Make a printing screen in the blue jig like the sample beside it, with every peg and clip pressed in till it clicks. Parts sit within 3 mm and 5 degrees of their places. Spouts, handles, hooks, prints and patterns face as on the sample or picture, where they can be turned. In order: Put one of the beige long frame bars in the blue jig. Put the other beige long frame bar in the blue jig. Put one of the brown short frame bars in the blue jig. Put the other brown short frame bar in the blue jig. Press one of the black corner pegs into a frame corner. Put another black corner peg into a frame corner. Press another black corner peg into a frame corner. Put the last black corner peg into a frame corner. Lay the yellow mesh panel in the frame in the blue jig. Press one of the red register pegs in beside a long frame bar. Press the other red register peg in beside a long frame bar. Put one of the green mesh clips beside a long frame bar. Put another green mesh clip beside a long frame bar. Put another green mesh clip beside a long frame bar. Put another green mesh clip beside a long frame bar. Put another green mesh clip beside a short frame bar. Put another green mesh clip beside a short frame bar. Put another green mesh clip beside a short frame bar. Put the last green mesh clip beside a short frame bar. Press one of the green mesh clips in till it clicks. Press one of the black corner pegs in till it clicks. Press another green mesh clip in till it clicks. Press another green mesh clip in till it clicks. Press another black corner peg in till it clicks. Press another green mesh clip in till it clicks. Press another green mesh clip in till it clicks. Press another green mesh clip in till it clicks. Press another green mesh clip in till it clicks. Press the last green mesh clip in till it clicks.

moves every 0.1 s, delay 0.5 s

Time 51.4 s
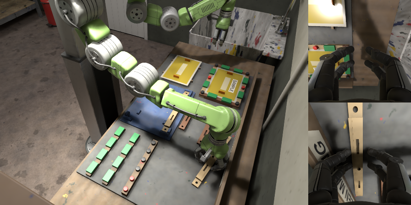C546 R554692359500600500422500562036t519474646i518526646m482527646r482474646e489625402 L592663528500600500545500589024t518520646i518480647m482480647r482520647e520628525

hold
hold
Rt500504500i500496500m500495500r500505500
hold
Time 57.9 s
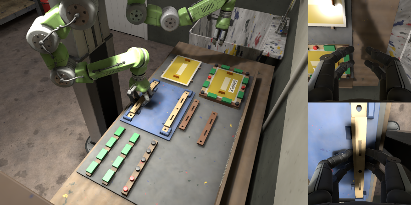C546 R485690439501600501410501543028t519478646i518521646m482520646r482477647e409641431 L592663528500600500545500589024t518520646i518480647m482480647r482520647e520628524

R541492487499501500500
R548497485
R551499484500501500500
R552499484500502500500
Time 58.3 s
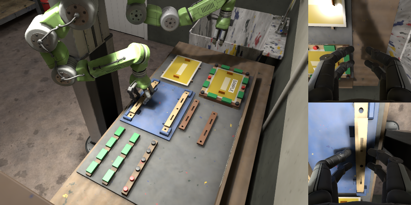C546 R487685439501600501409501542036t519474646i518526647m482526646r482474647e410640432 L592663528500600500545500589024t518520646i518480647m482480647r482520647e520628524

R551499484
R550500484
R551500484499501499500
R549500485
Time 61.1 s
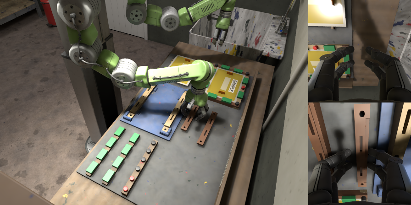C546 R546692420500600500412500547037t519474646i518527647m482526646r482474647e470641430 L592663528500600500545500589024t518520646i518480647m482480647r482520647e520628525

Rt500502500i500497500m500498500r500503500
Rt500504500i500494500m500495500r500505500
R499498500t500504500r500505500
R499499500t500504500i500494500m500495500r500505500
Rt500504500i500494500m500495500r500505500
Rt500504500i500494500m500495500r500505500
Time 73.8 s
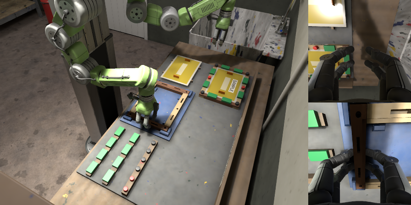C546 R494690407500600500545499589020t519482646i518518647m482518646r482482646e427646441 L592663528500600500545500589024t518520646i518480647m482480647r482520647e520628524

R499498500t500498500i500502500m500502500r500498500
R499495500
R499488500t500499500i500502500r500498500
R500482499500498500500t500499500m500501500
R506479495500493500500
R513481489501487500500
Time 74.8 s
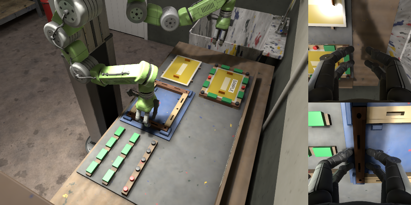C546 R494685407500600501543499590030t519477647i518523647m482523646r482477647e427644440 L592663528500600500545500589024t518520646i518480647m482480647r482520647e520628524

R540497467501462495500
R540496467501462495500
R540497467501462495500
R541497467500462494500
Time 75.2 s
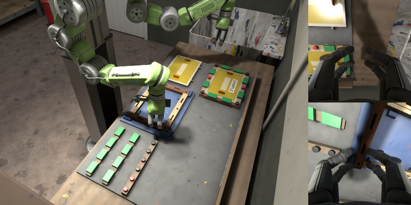C546 R506680398501600504508496600031t519477647i518524647m482523646r482477647e440640434 L592663528500600500545500589024t518520646i518480647m482480647r482520647e520628524

R539497469500464493500
R536497471500467494500
R526497478500475495500
R517498486499484496500
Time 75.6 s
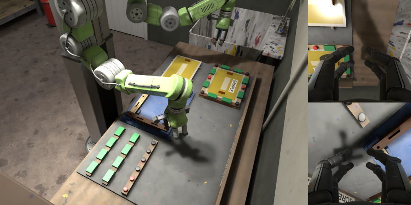C546 R524679384503600509453494588031t519477647i518524647m482523646r482477647e457635422 L592663528500600500545500589024t518520646i518480647m482480647r482520647e520628524

R507499494499492497500
hold
hold
hold
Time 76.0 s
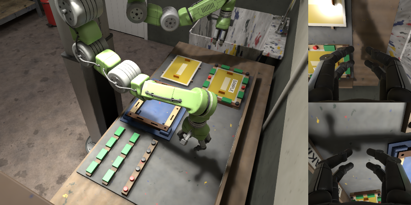C546 R540678371505599512416497554031t519477647i518524647m482523646r482477647e474628409 L592663528500600500545500589024t518520646i518480647m482480647r482520647e520628525

R500500500 B499500500
B492499500
B478497500
L496498501500500500500 B463496500
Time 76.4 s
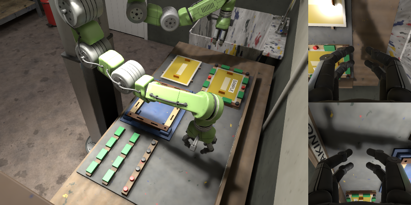C546 R543678369506599513411500545031t519477647i518524647m482523646r482477647e477626406 L592663528500600500545500589024t518520646i518480647m482480647r482520647e520628525

B451494500
B444493501
B441493501
B444494500
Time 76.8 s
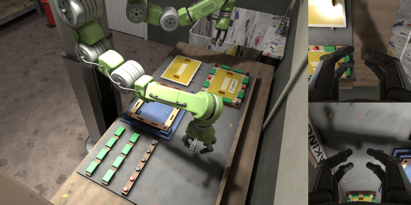C546 R542678369506599513411500545031t519477647i518524647m482523646r482477647e476626407 L591663529500600500545500589024t518520646i518480647m482480647r482520647e519628525

B452494500
B464495500
B478497500
hold
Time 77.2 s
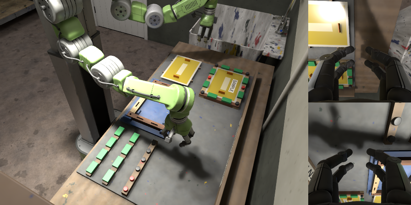C546 R524677376507599512411500545031t519477647i518524647m482523646r482477647e457626414 L572663536500600500545500589024t518520646i518480647m482480647r482520647e500628532

hold
hold
hold
hold
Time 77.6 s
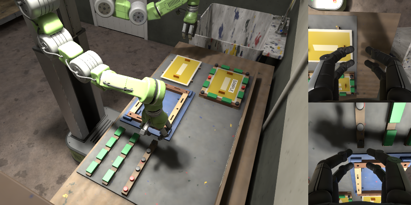C546 R503677383507599512411501545031t519477647i518524647m482523646r482477647e439626420 L551662543500600500545500589024t518520646i518480647m482480647r482520647e481628539

hold
hold
hold
hold
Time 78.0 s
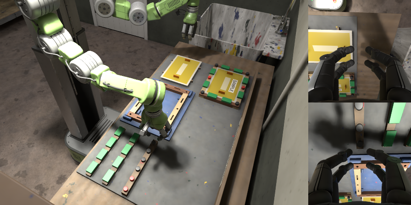C546 R503678383506599512411500545031t519477647i518524647m482523646r482477647e437626421 L552663543499600500545500589024t518520646i518480647m482480647r482520647e479628539

hold
R499502500
R498505500
R499510500
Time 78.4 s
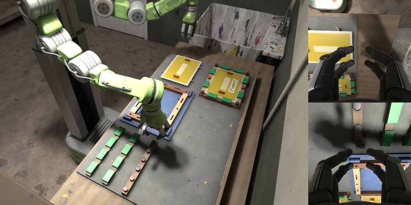C546 R502677384507599512411501545031t519477647i518524647m482523646r482477647e436626421 L550662544500600500545500589024t518520646i518480647m482480647r482520647e479628539

R500513499
R500514499
R500513500
R500509500
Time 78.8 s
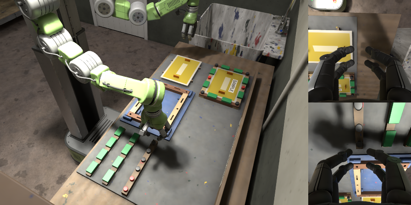C546 R503679383506599512411500545031t519477647i518524647m482523646r482477647e436626421 L551663543500600500545500589024t518520646i518480647m482480647r482520647e479628539

R499505500
hold
hold
hold
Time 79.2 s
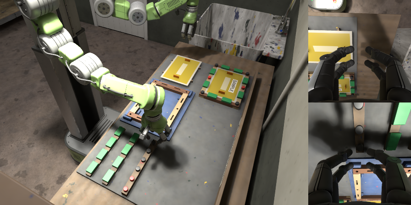C546 R503683383506599512411500545031t519477647i518524647m482523646r482477647e437628421 L550663543500600500545500589024t518520646i518480647m482480647r482520647e479628539

R499500500
Rt500503500i500496499m500498500r500503500
R499504501t500505500i500494499m500495500r500505500
R498507501t500505500i500494500
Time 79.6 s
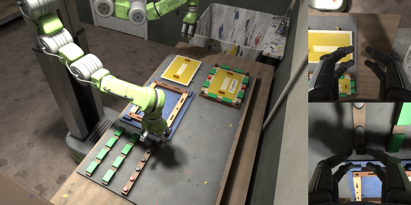C546 R503686383507599512411500545031t519477647i518524647m482523646r482477647e436629421 L551663543500600500545500589024t518520646i518480647m482480647r482520647e479628539

R498505501t500505500i500495500m500495500r500505500
Rt500505500i500496500m500495500r500505500
Rt500505500i500495500m500495500r500505500
Rt500505500i500495500m500495500r500505500
Rt500499500i500500499m500495500r500505500
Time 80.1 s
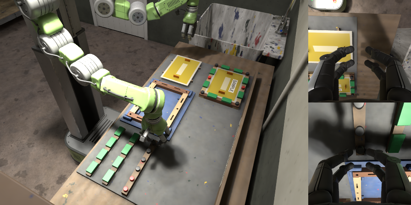C546 R503687383507599512411500545028t519479647i518522647m482522646r482478647e436629421 L551663543500600500545500589024t518520646i518480647m482480647r482520647e479628539

Ri500500499m500495500r500505500
Rt500499499m500495500r500505500
R499500500m500495500r500505500
Rm500495500r500505500
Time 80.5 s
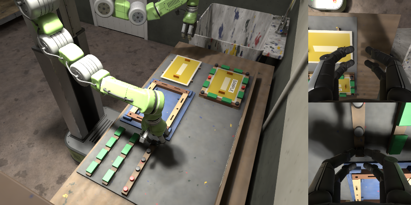C546 R503689383507599512411500545016t519485647i518517647m482516646r482484647e436630421 L551663543500600500545500589024t518520646i518480647m482480647r482520647e479628539

Rt500501500i500499500m500499500r500501500
Rt500519492i500474488m500476486r500524486
Rt500534479i500454467m500457463r500543463
Rt500542467i500446449m500450445r500550444
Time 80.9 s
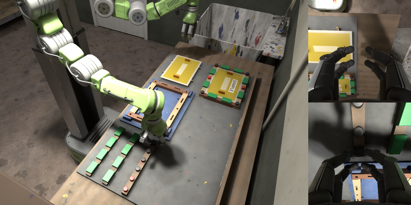C546 R503689383507599512411500545017t519484647i518517647m482511647r482490647e436630421 L551663543500600500545500589024t518520646i518480647m482480647r482520647e479628539

R499498500i500447450m500451447r500549446
R499495500t500540469m500451448r500549447
R499490500i500446450r500549448
R499481501t499539471
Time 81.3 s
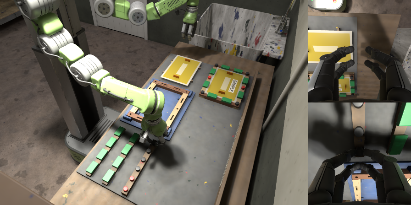C546 R503689383507599512411500545012t519487646i518514646m482505646r482495646e436630421 L551663543500600500545500589024t518520646i518480647m482480647r482520647e479628539

R500475503
R505477512
R511482523
R519489535
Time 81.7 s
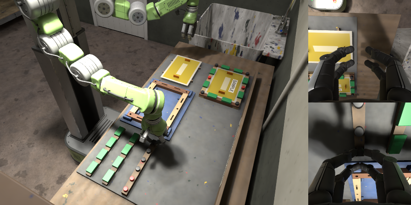C546 R503687383507599512411500545010t519489644i518514645m482504644r482496644e436630421 L551663543500600500545500589024t518520646i518480647m482480647r482520647e479628539

R524496543
R526499548
R526499549
R526499549501500500500
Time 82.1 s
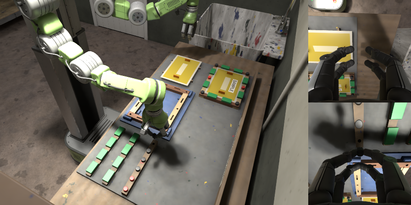C546 R504678387507599512411501545010t518489644i518514645m482504644r482496644e437627422 L550663543500600500545500589024t518520646i518480647m482480647r482520647e479628539

R525499548
R526499548
R526500548
R526499548
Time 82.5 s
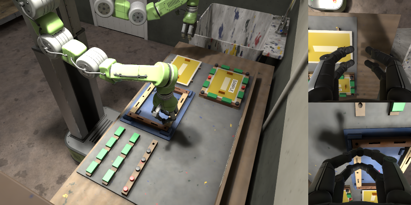C546 R515677405506599512411500545010t518489644i518514645m482504644r482496644e441627428 L551663543500600500545500589024t518520646i518480647m482480647r482520647e479628539

R525499548
R525499548
R524500547
R521502540
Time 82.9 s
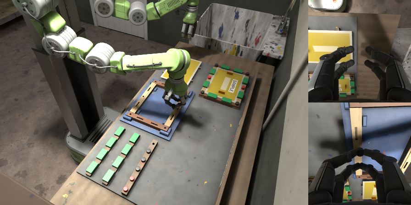C546 R525677423506599512411499545010t518489644i518514645m482504644r482496644e448626436 L551663543500600500545500589024t518520646i518480647m482480647r482520647e479628539

R516504530
R508505517
R503505506t501539471i499446449
R499503501
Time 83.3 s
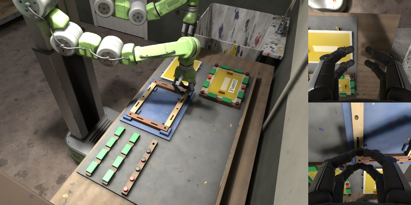C546 R538677447505599512411499545010t518489644i518514645m482504644r482496644e456623444 L551663543500600500545500589024t518520646i518480647m482480647r482520647e479628539

R498501499
hold
hold
hold
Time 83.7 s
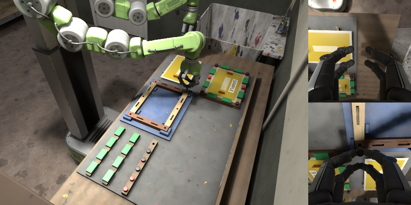C546 R544679459506599512411499545010t518489644i518514645m482504644r482496644e463620450 L551663544500600500545500589024t518520646i518480647m482480647r482520647e479628539

hold
hold
hold
R498499499
hold
